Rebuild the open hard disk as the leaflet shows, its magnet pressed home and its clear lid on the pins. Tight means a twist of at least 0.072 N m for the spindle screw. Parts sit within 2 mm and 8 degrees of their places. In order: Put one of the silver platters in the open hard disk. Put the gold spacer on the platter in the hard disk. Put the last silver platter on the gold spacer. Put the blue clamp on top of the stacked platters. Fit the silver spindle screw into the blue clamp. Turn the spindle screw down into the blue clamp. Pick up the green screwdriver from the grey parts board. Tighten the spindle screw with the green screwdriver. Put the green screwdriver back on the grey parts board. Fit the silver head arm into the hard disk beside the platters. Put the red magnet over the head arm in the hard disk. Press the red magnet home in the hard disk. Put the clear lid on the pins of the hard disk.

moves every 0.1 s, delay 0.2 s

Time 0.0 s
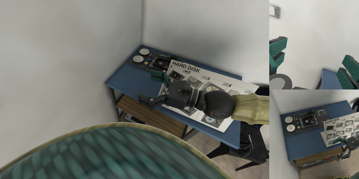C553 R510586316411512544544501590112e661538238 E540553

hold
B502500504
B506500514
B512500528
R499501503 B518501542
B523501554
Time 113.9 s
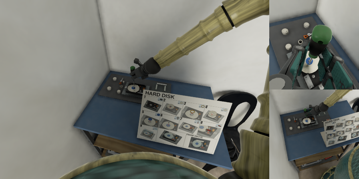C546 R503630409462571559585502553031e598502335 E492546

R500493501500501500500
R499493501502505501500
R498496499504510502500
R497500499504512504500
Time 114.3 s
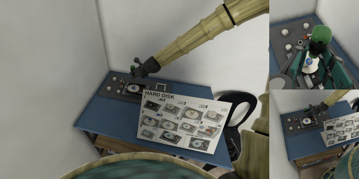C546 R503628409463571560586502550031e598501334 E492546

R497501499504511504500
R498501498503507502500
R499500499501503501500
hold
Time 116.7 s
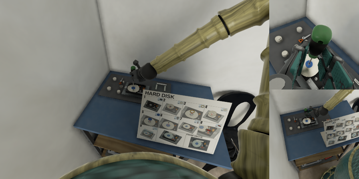C546 R502630409470565569593504536031e601509339 E492546

hold
hold
R496501500500511499500
R493502499500523498500
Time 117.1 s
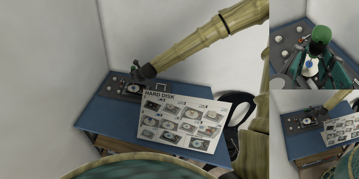C546 R502630409470566569593504536031e601509338 E492546

R490502499500529498500
R491502499500529499500
R493503500500528501500e451499512
R494503501501527502500
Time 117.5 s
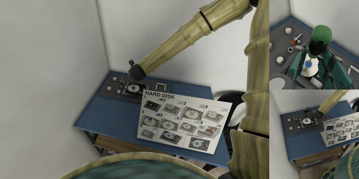C546 R500630409496566575600501504031e587506343 E492546

R494502502501528502500
R493502503501528502500
R493502504501528502500
R494502504501528502500
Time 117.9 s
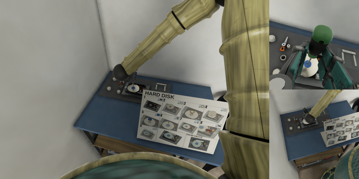C546 R497630409531565569591501459031e561507349 E492546

R494502504502529503500
R495502505502529502500
R495502506502528502500
R496502506502528502500
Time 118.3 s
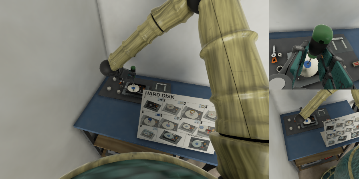C546 R495630411557565551567501426031e548513353 E492546

R496502506503529502500
R497502506503527502500
R497502504503517502500
R499502502
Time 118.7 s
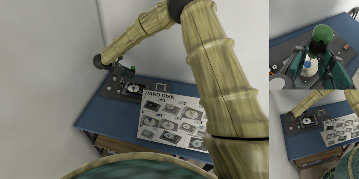C546 R494630413572564526533501406031e539521356 E492546

R500502501502502501500
R500500500500500500500
hold
hold
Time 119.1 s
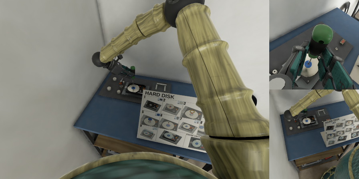C546 R493630413573564523528502404031e538523357 E492546

R500499500500500500500
hold
R500500500500502500500
R499501501500505500500
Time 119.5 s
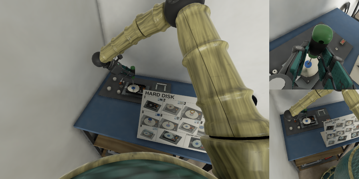C546 R493630413573564523528502404031e538522357 E492546

R500499500500500500500
hold
hold
hold
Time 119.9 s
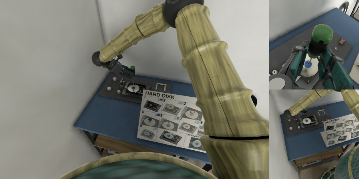C546 R493630413573564522528502404031e538522357 E492546

hold
R499500500500501500500
R499501500500505500500
R499502501500509500500
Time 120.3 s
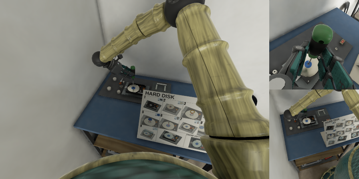C546 R493630413573564522527501404031e538523357 E492546

R499502502500511500500
R500502502500512500500
R500502501500509500500
R500502500500506501500
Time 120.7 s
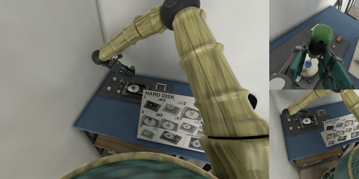C546 R493630414576564511514501401031e536526358 E492546

R500502500500504501500e497501500
R500500500500499500500e500499500
hold
hold
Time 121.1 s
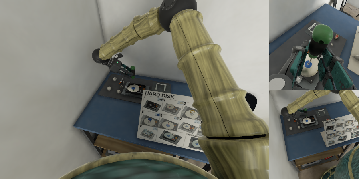C546 R493631414577564509511501401031e535527358 E492546

R500499500
hold
R499498499
R500496499
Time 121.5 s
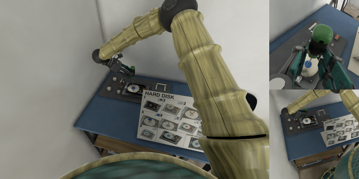C546 R493631414576564509511501401031e535527358 E492546

R500493500e498493496
R500488500e492486492
R500484500500501503500e497480490
R503480502501502509500e516478492
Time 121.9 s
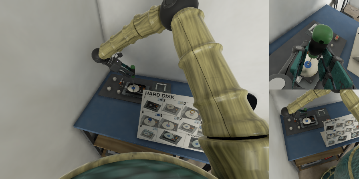C546 R493628414576564510511501401031e534523356 E492546

R511482508502503517500
R523489517501503523500
R531500524501503528500
R533512527502502531500
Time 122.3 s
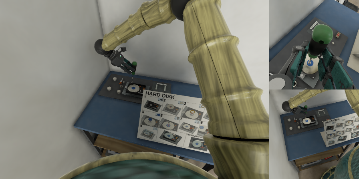C546 R498621418561579509507506400031e549516354 E492546

R532521526503502531500
R531526525504502532500
R529531524505503532500
R526534522506503532500
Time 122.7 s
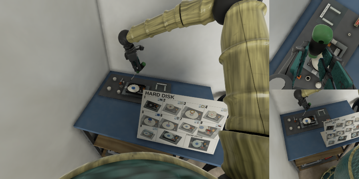C546 R510627427527596511501511401031e576520354 E492546

R523538519507502531500
R519541517508502532500
R515542513509502530500
R511540509509502528500
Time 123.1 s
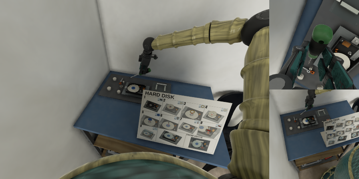C546 R521645437477595522489520403031e615543348 E492546

R507534506508502523500
R503525503506502517500
R500520500504501511500
R500517499
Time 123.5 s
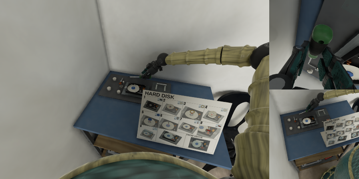C546 R524659440449579533478525406031e630563342 E492546

R500515499
R499510500
R499505500
R500501500
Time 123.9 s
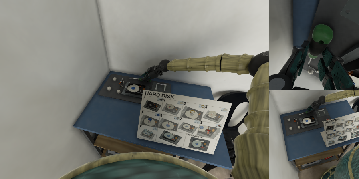C546 R525665440446577534477526406031e631569342 E492546

hold
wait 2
R499499499500500500517
hold
hold
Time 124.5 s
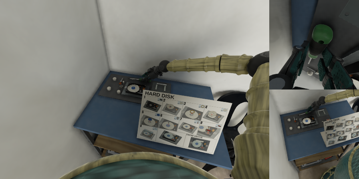C546 R525666440446577535477526406031e631569342 E492546

hold
R500498500
R500494500
R500487500500500500504
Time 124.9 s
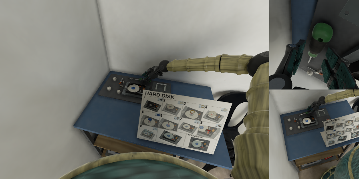C546 R525666440446577535477526406048e631569342 E492546

R499480499
R499481499
R499489499
hold
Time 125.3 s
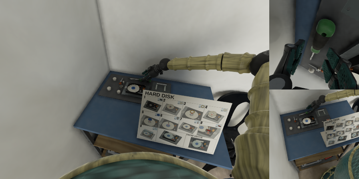C546 R525660440446577535477526406052e632565341 E492546

hold
R495500498499494497492
R489500495499487492500
R482500492499480488500
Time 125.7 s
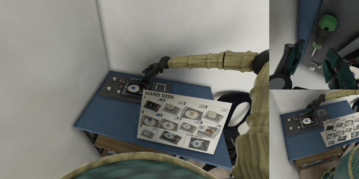C546 R525658440446577534478526406052e632565342 E492546

R478500492499476485500
R475500491500473483500
R475500492502471482500
R474499493504470481500e459491521
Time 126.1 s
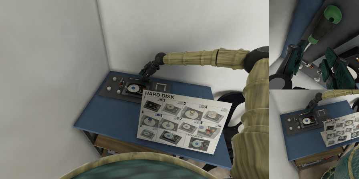C546 R517658437453587517512525404044e621564349 E492546

R474499495506471482500
R474500496508471483500
R474500497509471484500
R473500499511471485500
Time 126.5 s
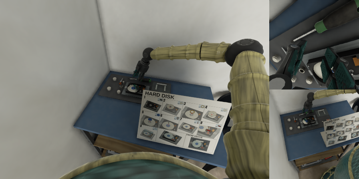C546 R506658435473596506558521421044e604560358 E492546

R473500500513471486500
R474499501515471488500
R474499503516471490500
R474500504516471492500
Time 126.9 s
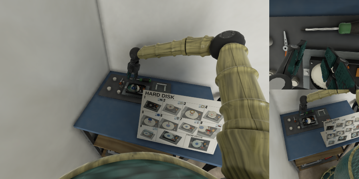C546 R495658435491599514589514457044e589554362 E492546

R473500505517470494500
R474501507518471496500
R474501508518471498500
R477501509517473500500
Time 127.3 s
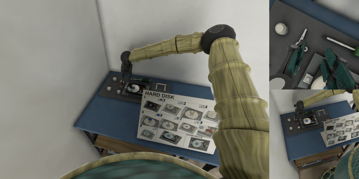C546 R485658437493595532600509497044e582551363 E492546

R479501508515477501500
R485502507511482502500
R491503505508488502500
R496503503504494502500
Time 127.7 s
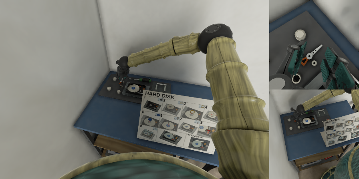C546 R474659441477584549591501540044e580552364 E492546

R499501500
hold
hold
hold
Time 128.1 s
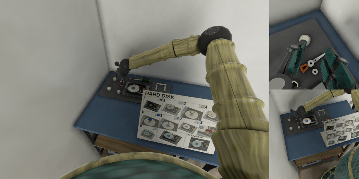C546 R472660442472581551588500548044e581553364 E492546

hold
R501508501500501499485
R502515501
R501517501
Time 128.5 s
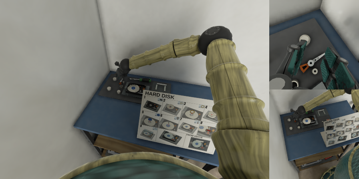C546 R473661442472581552588500547042e581554364 E492546

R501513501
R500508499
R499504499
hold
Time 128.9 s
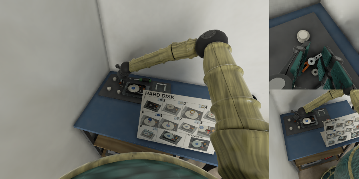C546 R473667443473581552588499547029e580558365 E492546

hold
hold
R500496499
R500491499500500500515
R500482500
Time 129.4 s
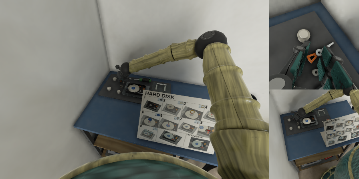C546 R473667443473581552588499547029e580558365 E492546

R500477500
R500483500
hold
R500500500
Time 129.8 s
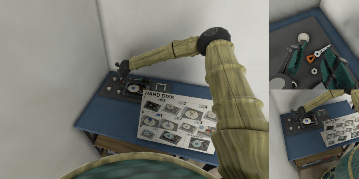C546 R473660442473581552588499547044e581553364 E492546

hold
hold
hold
R499499509501507500500
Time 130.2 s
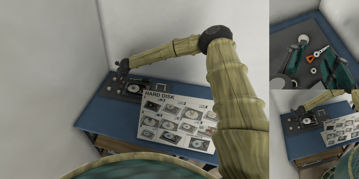C546 R473659442473581552588500547044e581552364 E492546

R499499517501513500500
R498500518500513499500
R499500514500511499500
R500500508
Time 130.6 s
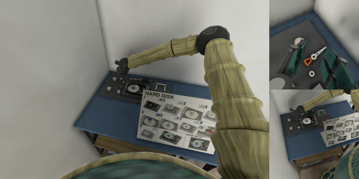C546 R473659447479581555593499536044e576554365 E492546

R500500503
hold
hold
R499509499500501500485
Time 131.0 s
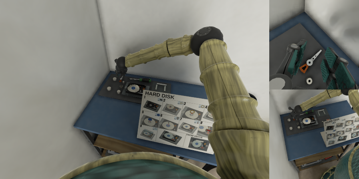C546 R473659450484581556596499529044e574554366 E492546

R499517500
R500519500
R500513500
R500507499
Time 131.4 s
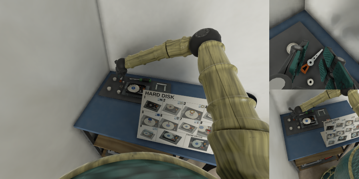C546 R473664450484581556596499529029e573558366 E492546

R500504500
R500502500
hold
hold
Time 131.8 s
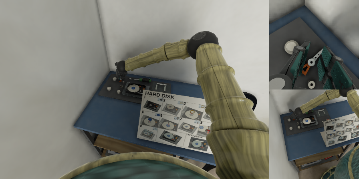C546 R473667450484581556596499529029e572559367 E492546

hold
hold
R500500500500500500479
hold
hold
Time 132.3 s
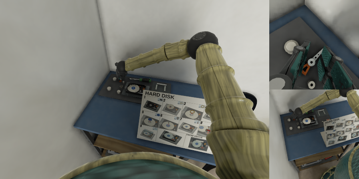C546 R473667450484581556596499529029e572559367 E492546

hold
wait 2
R499498500
R499495500
R500492500
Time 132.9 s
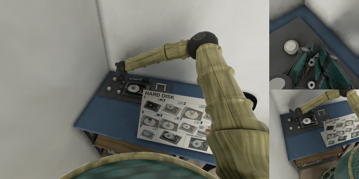C546 R473667450484581556596499529016e572559367 E492546

R501489498500499500500
R507485493500498500500
R514481486500497500500
R525481476500495500500
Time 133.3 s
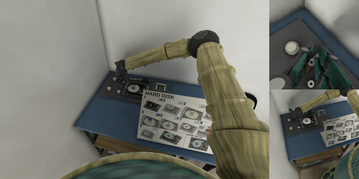C546 R473663449484581556596499529016e575556366 E492546

R535483466500494500500e550484485
R541486460499493500500
R543489457499492500500
R544493456499492500500
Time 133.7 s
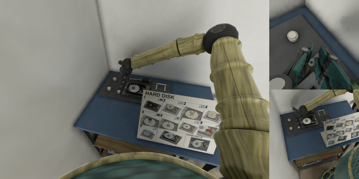C546 R485656438480581556593499536016e594549359 E492546

R544495457499493500500
R541499460499493500500
R536503465500494500500
R526508475500496499500
